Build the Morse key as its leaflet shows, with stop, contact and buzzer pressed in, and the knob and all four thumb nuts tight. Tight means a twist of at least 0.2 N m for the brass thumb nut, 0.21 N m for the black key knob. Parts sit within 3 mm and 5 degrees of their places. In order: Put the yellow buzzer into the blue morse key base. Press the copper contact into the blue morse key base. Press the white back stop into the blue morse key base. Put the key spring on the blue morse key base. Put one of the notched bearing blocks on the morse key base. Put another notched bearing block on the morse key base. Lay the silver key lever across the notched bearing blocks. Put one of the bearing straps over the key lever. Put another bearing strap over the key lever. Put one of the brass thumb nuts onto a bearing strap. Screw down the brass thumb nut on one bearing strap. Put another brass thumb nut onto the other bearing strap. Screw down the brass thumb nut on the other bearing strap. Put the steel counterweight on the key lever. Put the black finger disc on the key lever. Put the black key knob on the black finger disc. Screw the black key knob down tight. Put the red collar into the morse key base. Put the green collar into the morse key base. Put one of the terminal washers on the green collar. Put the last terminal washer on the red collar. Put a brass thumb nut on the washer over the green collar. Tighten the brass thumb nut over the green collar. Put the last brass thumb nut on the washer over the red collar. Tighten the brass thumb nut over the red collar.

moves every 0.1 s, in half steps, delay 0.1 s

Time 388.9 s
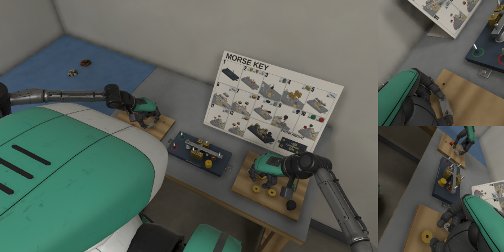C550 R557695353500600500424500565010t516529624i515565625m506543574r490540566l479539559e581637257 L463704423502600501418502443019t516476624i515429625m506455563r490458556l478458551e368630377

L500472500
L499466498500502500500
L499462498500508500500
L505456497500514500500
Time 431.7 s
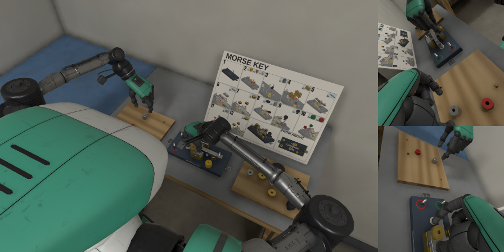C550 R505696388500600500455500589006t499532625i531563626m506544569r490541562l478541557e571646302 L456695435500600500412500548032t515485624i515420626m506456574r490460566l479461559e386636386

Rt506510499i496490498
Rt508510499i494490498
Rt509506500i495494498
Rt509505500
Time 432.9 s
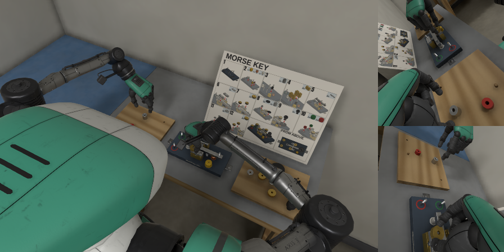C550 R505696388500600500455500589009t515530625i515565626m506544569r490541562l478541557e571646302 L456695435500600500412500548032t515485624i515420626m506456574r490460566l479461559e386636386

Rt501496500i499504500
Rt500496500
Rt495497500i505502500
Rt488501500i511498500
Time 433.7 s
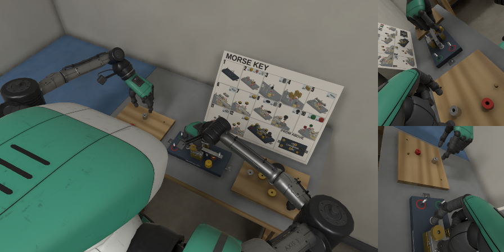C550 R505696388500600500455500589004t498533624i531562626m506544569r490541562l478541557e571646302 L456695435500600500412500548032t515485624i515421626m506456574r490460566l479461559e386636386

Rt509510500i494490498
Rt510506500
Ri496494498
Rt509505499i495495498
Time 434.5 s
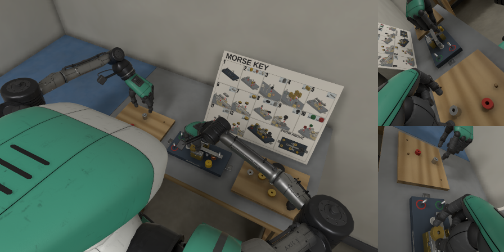C550 R505696388500600500455500589006t507532625i522563626m506544569r490541562l478541557e571646302 L456695435500600500412500548032t515485624i515420626m506456574r490460566l479461559e386636386

Rt510509497i494491497
Rt509510497
Rt504499500i497500500
Rt502497500i499503500
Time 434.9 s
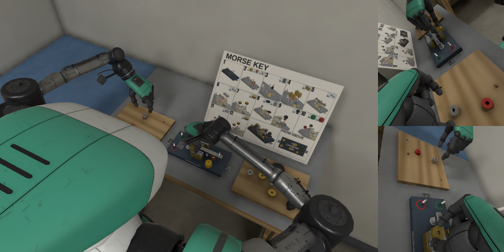C550 R505696388500600500455500589010t515530625i515566626m506544569r490541562l478541557e571646302 L456695435500600500412500548032t515485624i515420626m506456574r490460566l479461559e386636386

Rt501495500i499504500
Rt498497500i503503500
Rt491500500i509500500
R500500500t486505500i514495500
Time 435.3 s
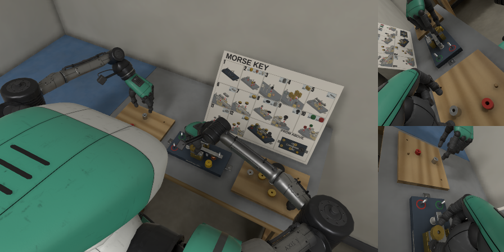C550 R505696388500600500455500589015t512526625i519569626m506544569r490541562l478541557e571646302 L456695435500600500412500548032t515485624i515420626m506456574r490460566l479461559e386636386

Rt485508500i513492500
Rt492508500i507492500
Rt501509500i500492499
Rt508510499i495490498
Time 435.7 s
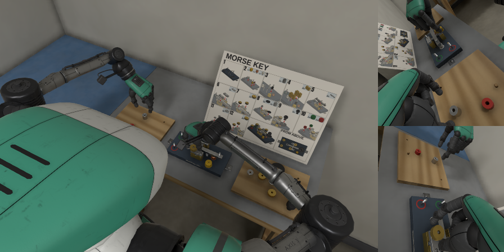C550 R505696388500600500455500589002t499535625i530560626m506544569r490541562l478541557e571646302 L456695435500600500412500548032t515485624i515421626m506456574r490460566l479461559e386636386

Rt509510499i494490497
Rt509506499i495494498
Rt509505500
Rt510505499i495495498
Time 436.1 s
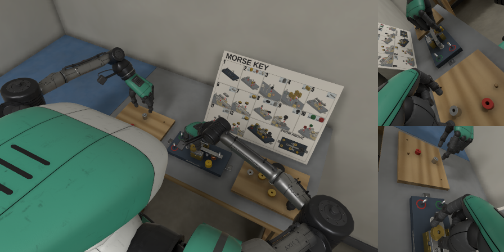C550 R505696388500600500455500589002t502535625i527559626m506544569r490541562l478541557e571646302 L456695435500600500412500548032t515485624i515421626m506456574r490460566l479461559e386636386

Rt511506498i495495497
Rt512507498i494494497
Rt511507497i493493497
Rt511508497i494492497
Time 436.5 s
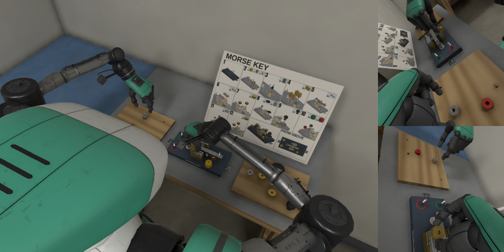C550 R505696388500600500455500589007t508531625i521564626m506544569r490541562l478541557e571646302 L456695435500600500412500548032t515485624i515421626m506456574r490460566l479461559e386636386

Ri495491497
Rt508510497
Rt503498500i498502500
Rt501496500i499504500
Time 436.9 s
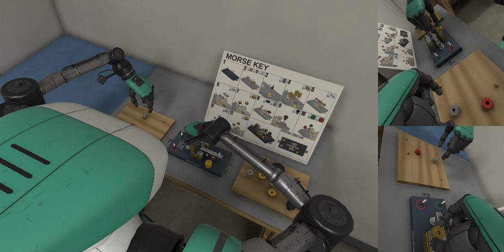C550 R505696388500600500455500589010t515530624i515566626m506544569r490541562l478541557e571646302 L456695435500600500412500548032t515485624i515421626m506456574r490460566l479461559e386636386

Rt499496500i501504500
Rt493498500i506501500
Rt487502500i512497500
Rt485507500i514493500
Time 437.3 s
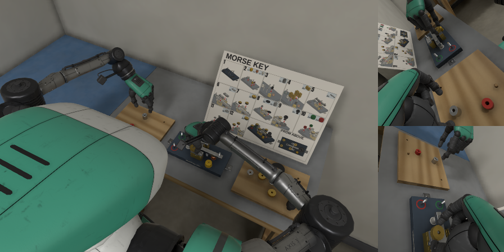C550 R505696388500600500455500589015t508526625i521568626m506544569r490541562l478541557e571646302 L456695435500600500412500548032t515485624i515421626m506456574r490460566l479461559e386636386

Rt489509500i510492500
Rt498509499i503492499
Rt506510499i497491498
Rt509510499i494490497
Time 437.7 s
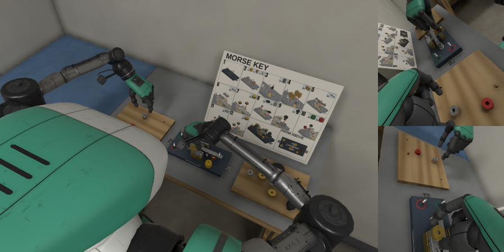C550 R505696388500600500455500589000t500536624i530558625m506544569r490541562l478541557e571646302 L456695435500600500412500548032t515485624i515421626m506456574r490460566l479461559e386636386

Rt509506500i495494498
Rt509505500
Rt509505499i495495498
Rt510506499i494495498
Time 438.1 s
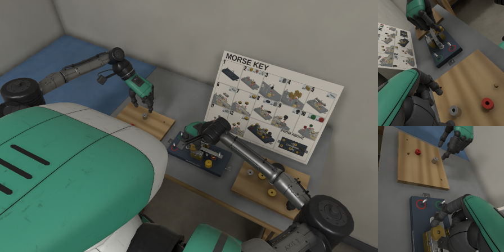C550 R505696388500600500455500589002t502535625i527560626m506544569r490541562l478541557e571646302 L456695435500600500412500548032t515485624i515421626m506456574r490460566l479461559e386636386

Rt511506498i494494497
Rt512507498i494493498
Rt511508497i494492497
Rt511509497i495491497
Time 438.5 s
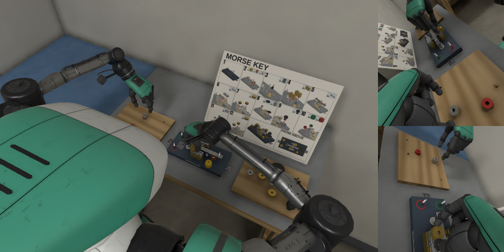C550 R505696388500600500455500589008t510531625i519564626m506544569r490541562l478541557e571646302 L456695435500600500412500548032t515485624i515421626m506456574r490460566l479461559e386636386

hold
Rt504499500i498500500
Rt502496500i499503500
Rt501496500i499504500
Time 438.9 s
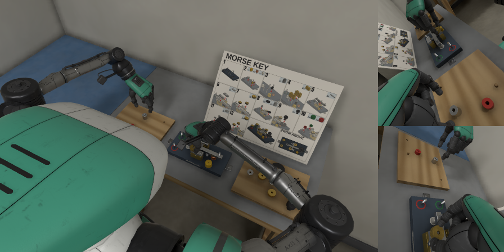C550 R505696388500600500455500589012t516528625i515567626m506544569r490541562l478541557e571646302 L456695435500600500412500548032t515485624i515420626m506456574r490460566l479461559e386636386

Rt496497500i503502500
Rt489501500i509499500
Rt485505500i514495500
Rt486508500i513493500
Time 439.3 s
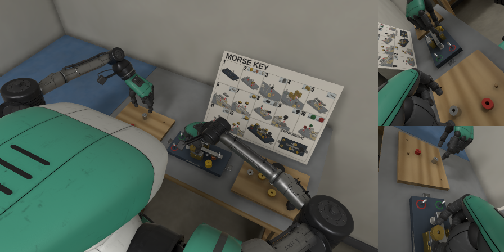C550 R505696388500600500455500589013t505527625i524567626m506544569r490541562l478541557e571646302 L456695435500600500412500548032t515485624i515421626m506456574r490460566l479461559e386636386

Rt494509499i506492499
Rt503510499i499491498
Rt508510499i494490497
Rt510507500i495493498
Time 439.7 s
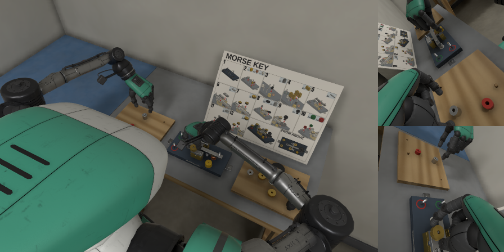C550 R505696388500600500455500589000t500536624i529558625m506544569r490541562l478541557e571646302 L456695435500600500412500548032t515485624i515421626m506456574r490460566l479461559e386636386

Rt509505500
Rt509505500i495494499
Rt510506499i495494498
Rt511506498i494494497
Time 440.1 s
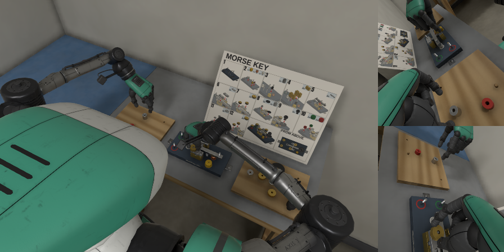C550 R505696388500600500455500589003t503534625i526560626m506544569r490541562l478541557e571646302 L456695435500600500412500548032t515485624i515421626m506456574r490460566l479461559e386636386

Rt511507498i493494497
Rt511508497i493493497
Rt511509497i494492497
Rt510510497
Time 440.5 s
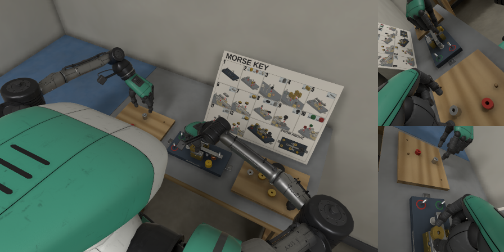C550 R505696388500600500455500589009t511530625i518565626m506544569r490541562l478541557e571646302 L456695435500600500412500548032t515485624i515421626m506456574r490460566l479461559e386636386

Rt505500500i497500500
Rt503498500i499502500
Rt502496500i499504500
Rt498496500i501503500
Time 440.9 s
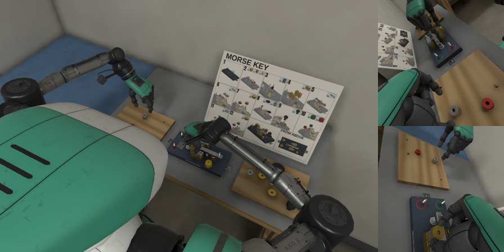C550 R505696388500600500455500589013t516528625i515568626m506544569r490541562l478541557e571646302 L456695435500600500412500548032t515485624i515420626m506456574r490460566l479461559e386636386

Rt492499500i507501500
Rt486503500i513496500
Rt485508500i514492500
Rt490509499i509492499
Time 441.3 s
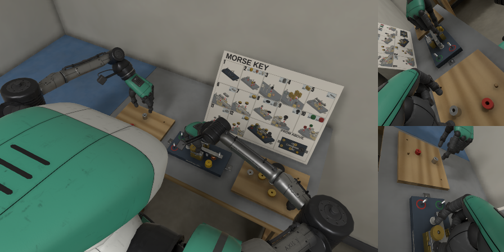C550 R505696388500600500455500589011t502529625i528566626m506544569r490541562l478541557e571646302 L456695435500600500412500548032t515485624i515421626m506456574r490460566l479461559e386636386

Rt499509499i501492499
Rt506510499i495491498
Rt509510500i494490498
Rt510506500i496494498
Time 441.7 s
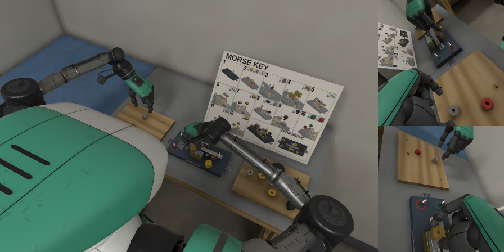C550 R505696388500600500455500589000t500536625i528558626m506544569r490541562l478541557e571646302 L456695435500600500412500548032t515485624i515421626m506456574r490460566l479461559e386636386

Ri496494498
Rt510505499i495495498
Rt510505498i494494497
Rt512506498i494494497
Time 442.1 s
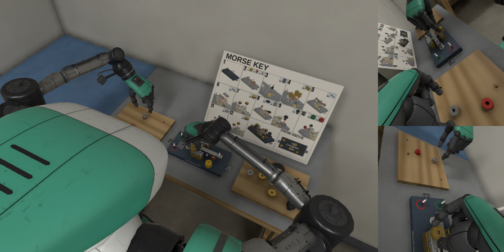C550 R505696388500600500455500589004t504533625i525561626m506544569r490541562l478541557e571646302 L456695435500600500412500548032t515485624i515421626m506456574r490460566l479461559e386636386

Rt512507498i494493497
Rt511508497i494492497
Rt510510497i495491497
Rt508510497
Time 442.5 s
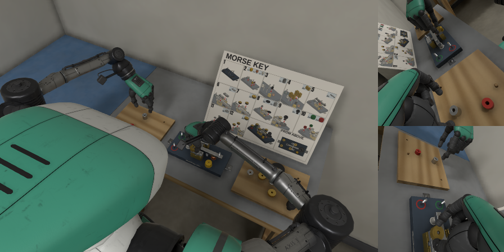C550 R505696388500600500455500589009t512530625i517565626m506544569r490541562l478541557e571646302 L456695435500600500412500548032t515485624i515421626m506456574r490460566l479461559e386636386

Rt503499500i498501500
Rt502496500i499504500
Rt501496500i500504500
Rt496497500i505502500
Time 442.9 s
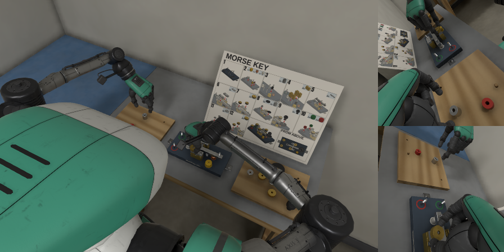C550 R505696388500600500455500589014t516527625i515569626m506544569r490541562l478541557e571646302 L456695435500600500412500548032t515485624i515421626m506456574r490460566l479461559e386636386

R500500500t488501500i511498500
Rt484506500i514494500
Rt487508500i512492500
Rt496509499i505492499
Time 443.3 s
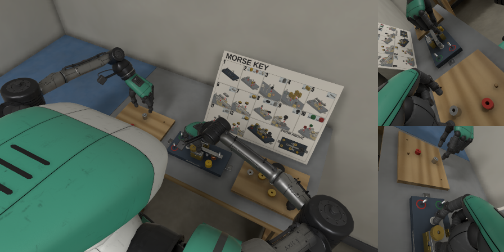C550 R505696388500600500455500589009t499530625i530564626m506544569r490541562l478541557e571646302 L456695435500600500412500548032t515485624i515421626m506456574r490460566l479461559e386636386

Rt504510499i497491498
Rt508511499i493490498
Rt510506500
Ri496494499
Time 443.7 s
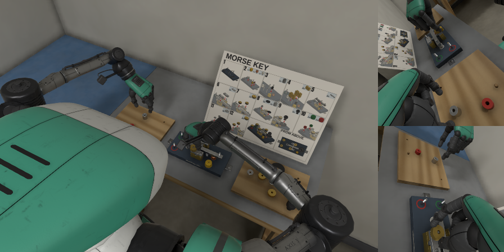C550 R505696388500600500455500589000t500536625i528558626m506544569r490541562l478541557e571646302 L456695435500600500412500548032t515485624i515420626m506456574r490460566l479461559e386636386

Ri496495498
Rt510506498i495495497
Rt511506498i494495497
Rt512507497i494494497
